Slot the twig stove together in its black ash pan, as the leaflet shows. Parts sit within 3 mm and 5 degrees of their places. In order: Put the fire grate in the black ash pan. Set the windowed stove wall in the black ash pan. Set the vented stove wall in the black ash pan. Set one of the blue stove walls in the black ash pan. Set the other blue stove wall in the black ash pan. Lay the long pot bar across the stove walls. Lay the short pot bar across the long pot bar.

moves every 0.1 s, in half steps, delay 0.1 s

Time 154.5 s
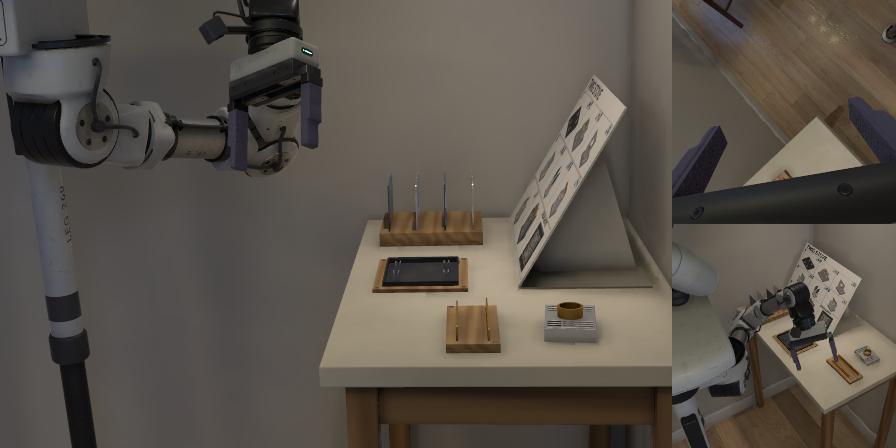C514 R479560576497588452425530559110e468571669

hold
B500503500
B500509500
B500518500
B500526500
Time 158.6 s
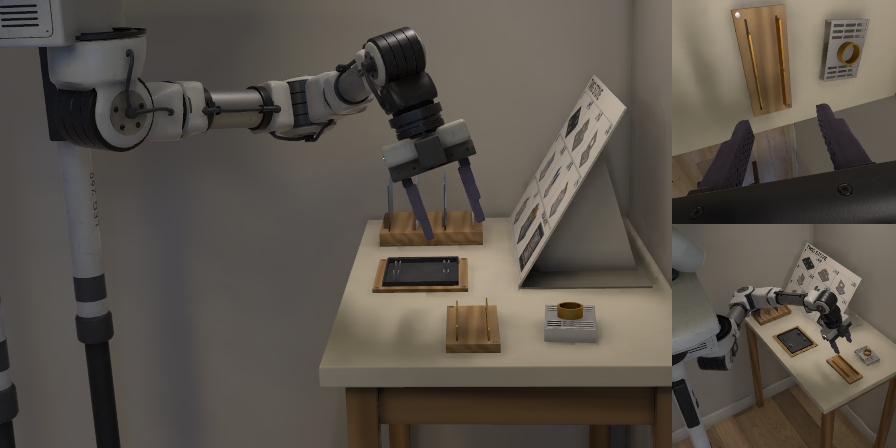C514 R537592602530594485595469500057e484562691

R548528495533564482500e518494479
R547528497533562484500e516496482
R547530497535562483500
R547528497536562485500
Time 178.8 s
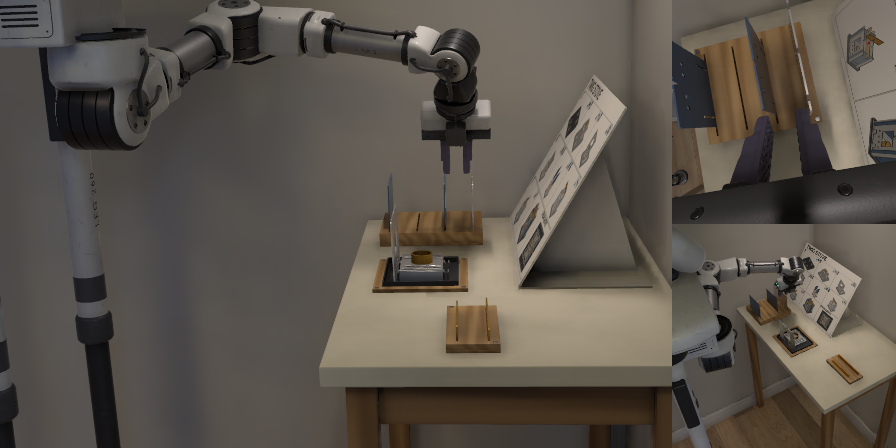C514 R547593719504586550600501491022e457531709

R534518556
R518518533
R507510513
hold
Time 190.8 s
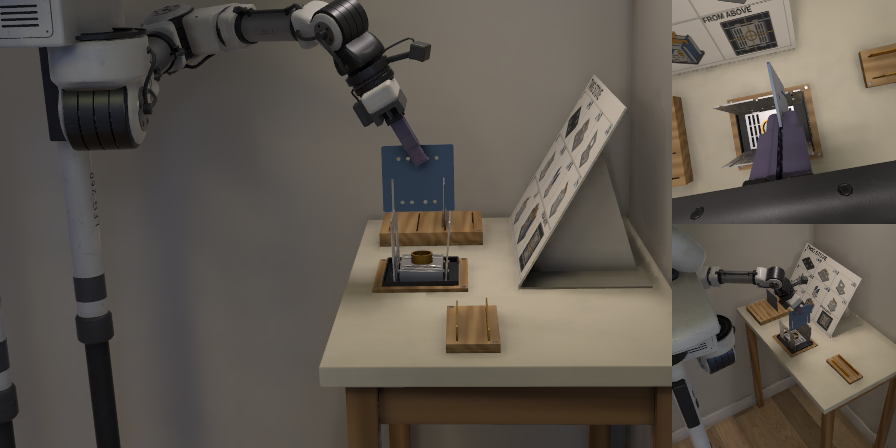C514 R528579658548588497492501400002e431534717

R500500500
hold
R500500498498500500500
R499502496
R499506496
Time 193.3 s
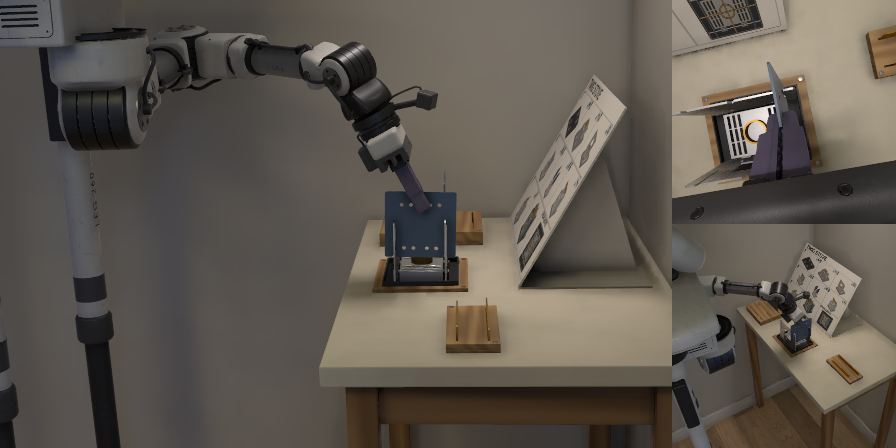C514 R528597657545589496492500400002e434541718

R498524499499500496500
R500530500
R500534500
R500532498
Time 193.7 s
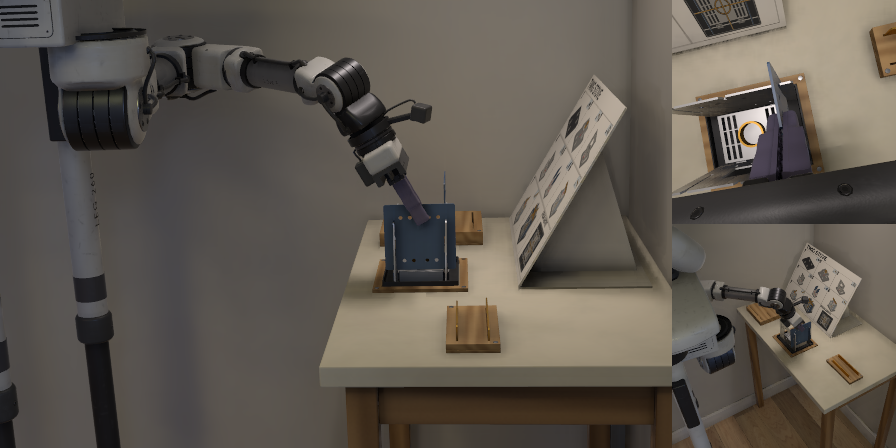C514 R528602657548588496492500400002e432545718

R500526498e504506499
R500516498
hold
hold
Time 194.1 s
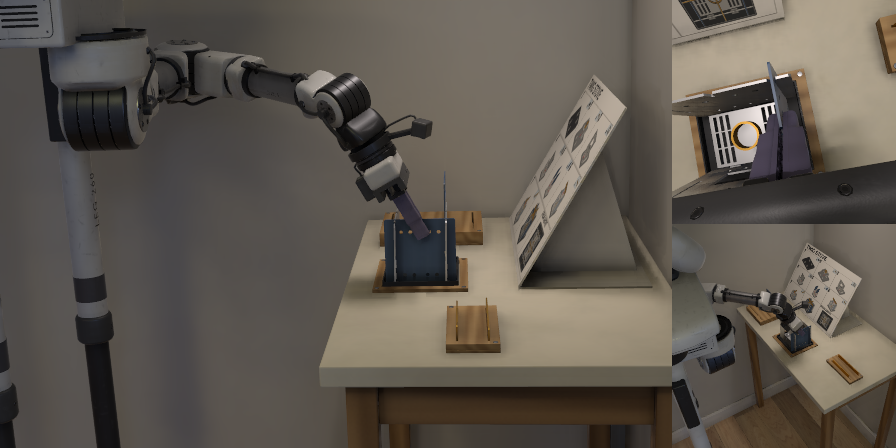C514 R528607657548588496492500400002e433547718

hold
R500500500500500500520
hold
hold
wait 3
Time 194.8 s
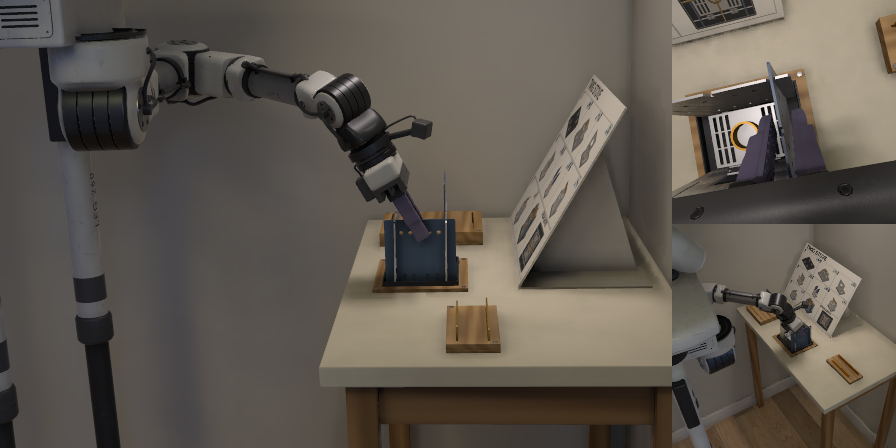C514 R528607657548588496492500400022e433547718

R500488500
R500466500
R502446510500496500500
R505436521500490500500
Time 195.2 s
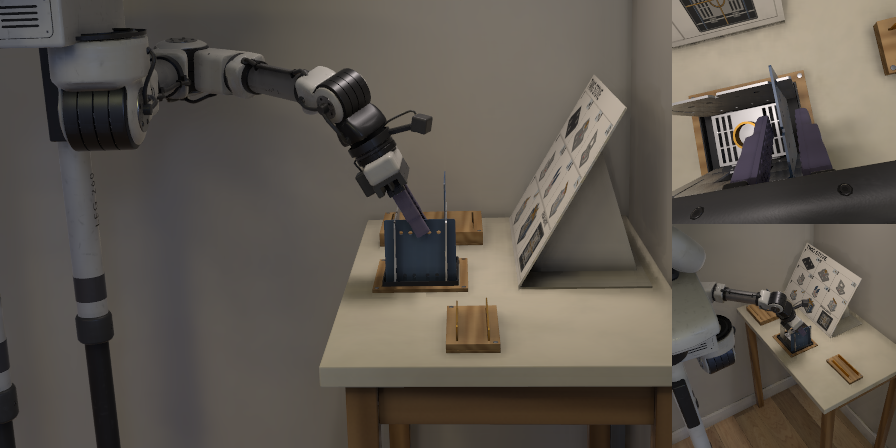C514 R528604657548588496492500400022e433546718

R511446545500476500500
R517472570500458500500
R523494587500448500500e496482499
R524500591500444500500
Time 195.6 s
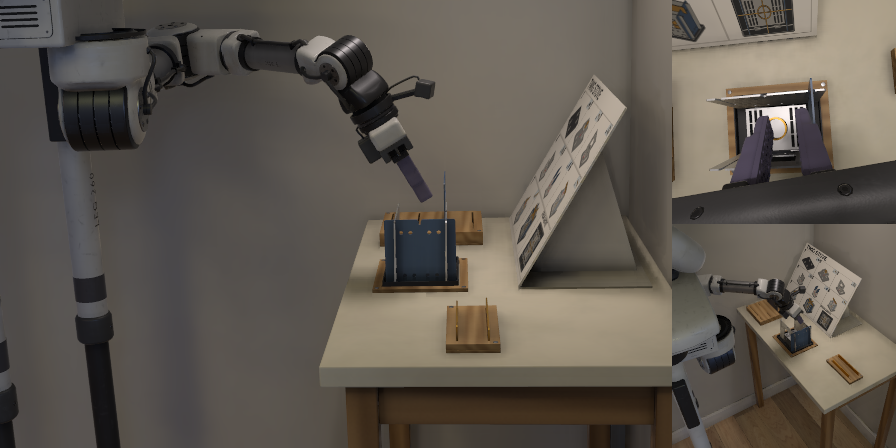C514 R530593666548588505510500400022e430540718

R522500589502444500500
R519500586502444500500
R519502586502444500500
R516502585502444500500e521492495
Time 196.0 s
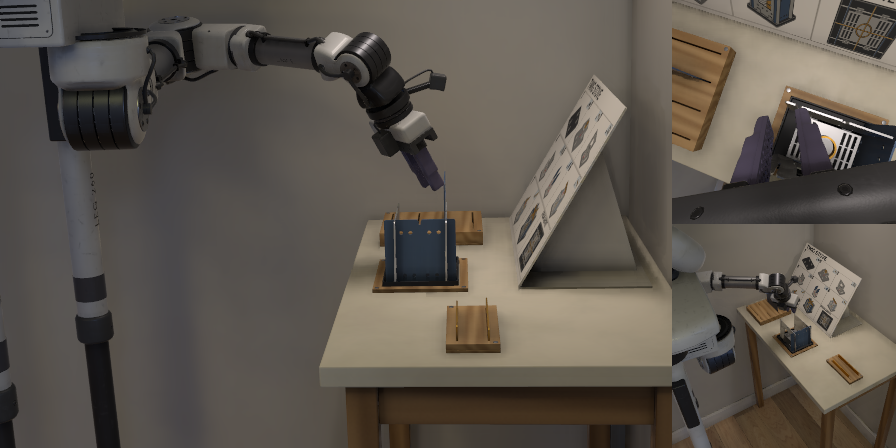C514 R534593685542588524549500413022e432538718

R516500585502444500500e529486491
R516500585502444500500
R516500585502446500500
R516502585502446500500
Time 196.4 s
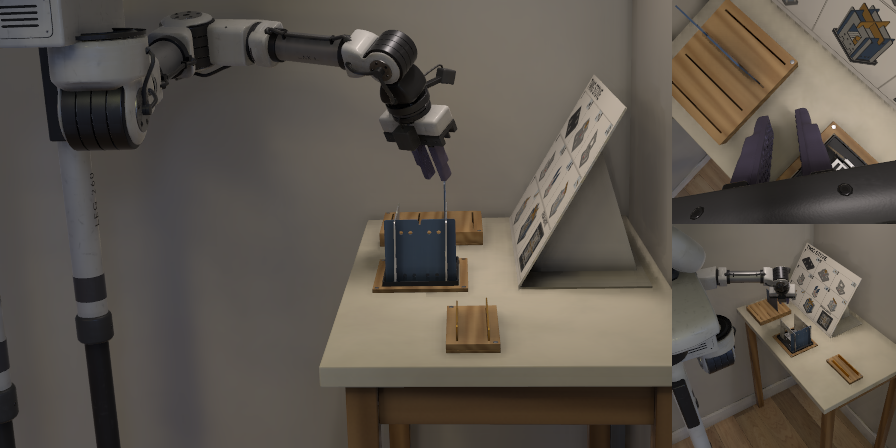C514 R537593703529587539580500440022e438536716

R517502586502444500500
R517504586502446500500e542500486
R514510575502456500500
R510518557502470500500
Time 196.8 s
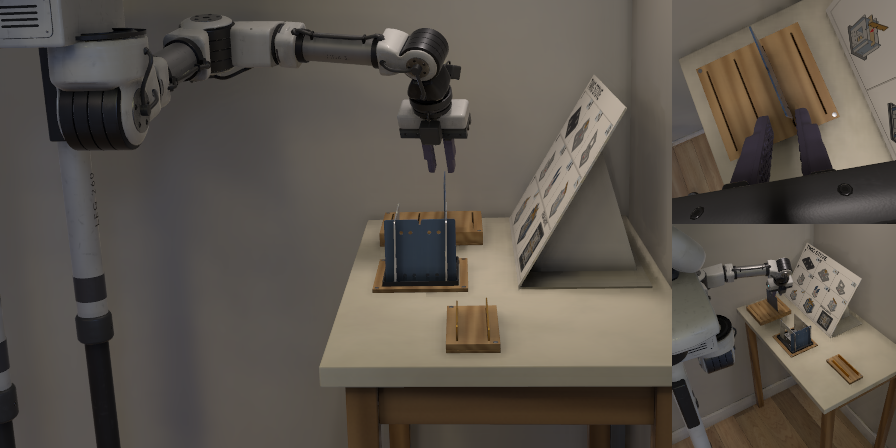C514 R540593722511587548597500477022e446537714

R505518536502484500500
hold
R500502502
hold
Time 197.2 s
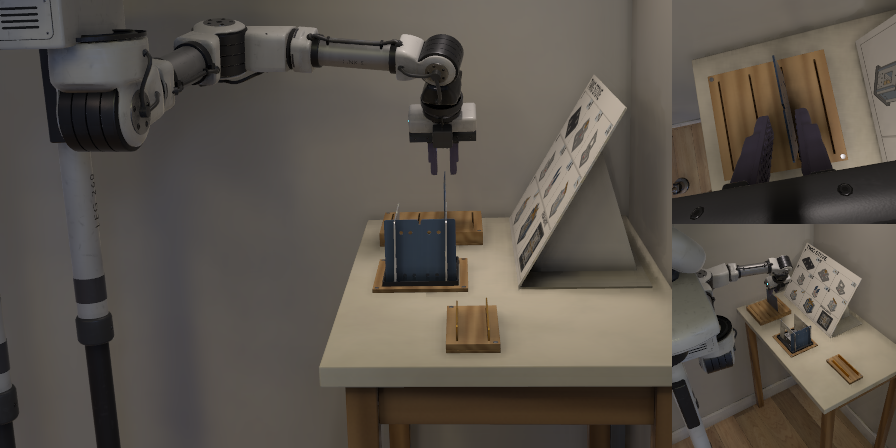C514 R541596731504587550600500492022e450539713

hold
R501512506
R501524514
R502534518
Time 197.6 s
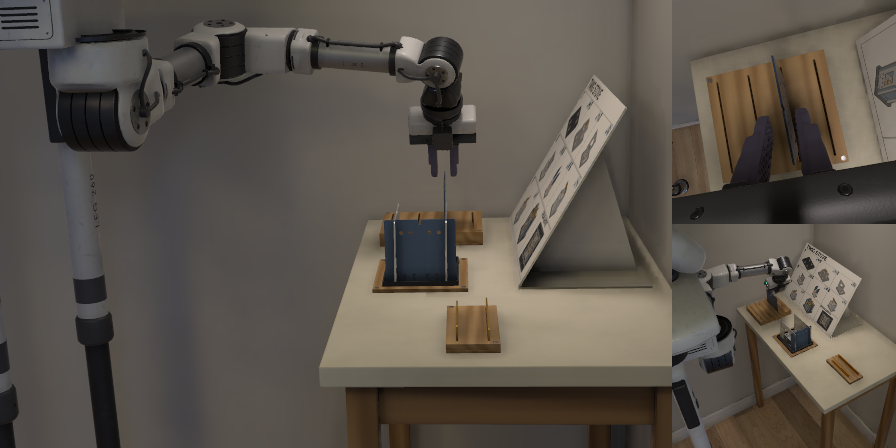C514 R541598731504586550600500492022e450540713

R503534520
R502532518
R501526514500502500478
R502514508
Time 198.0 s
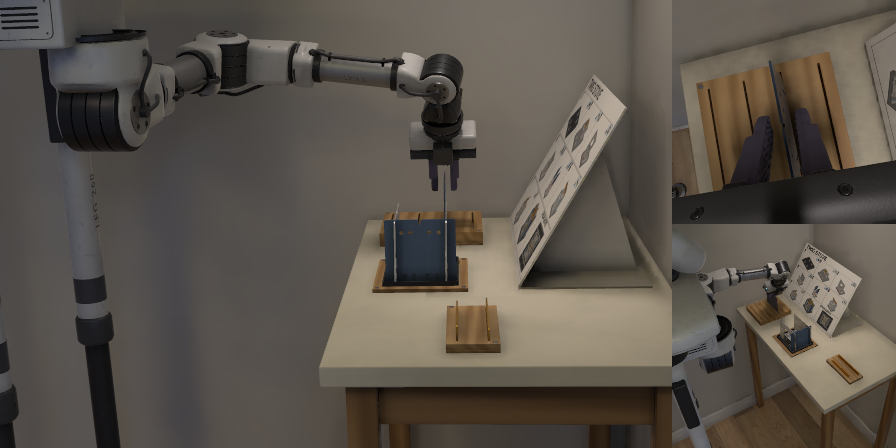C514 R541605735504586550600500491022e450544714

hold
hold
hold
hold
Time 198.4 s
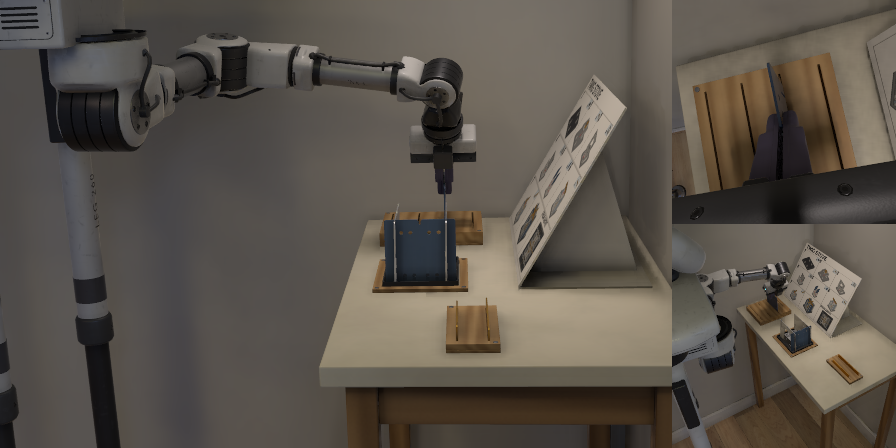C514 R542606736505586550600500491002e450545714

R500496500
R500476500
R500450500e500470498
R499426496500502500500e495456497
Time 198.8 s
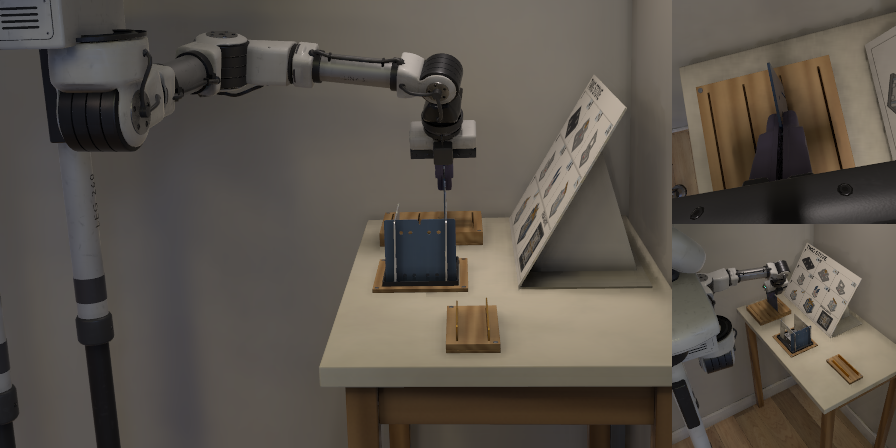C514 R542603736505586550600500491002e450544714

R498414490500508500500e489456498
R493424473500524500500e472458503
R491438453500540500500
R488454441500550500500
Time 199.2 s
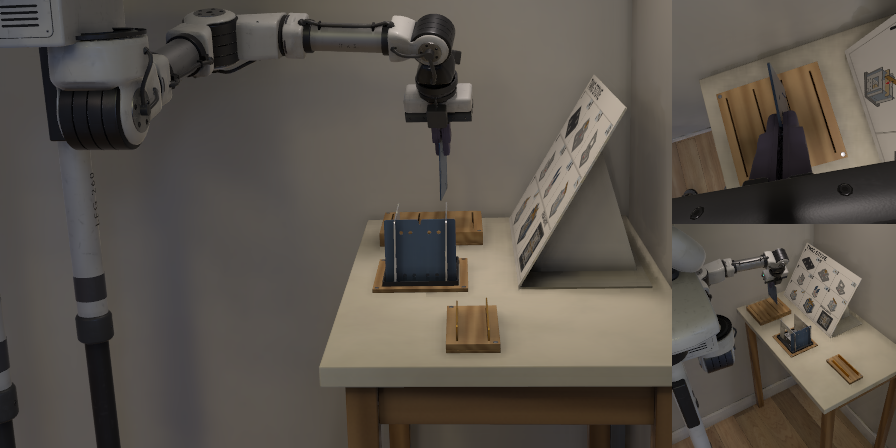C514 R541586732511586549598500478002e446535714

R487470435500556500500
R487484435500558500500
R486488433498558500500
R486490433498558500500e455504509
